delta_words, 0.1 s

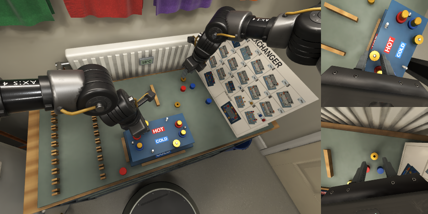R 197 552 498, -11 98 14, 78 0 63, 46. L 0 532 213, 33 93 17, 48 0 -88, 36. Base. Camera 638, 10 87 48, 99 -12 0

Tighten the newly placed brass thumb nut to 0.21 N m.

R right 1 tipaway 0 L right 1 down 1 away 2 tipnear 5 tipleft 9 B500500500
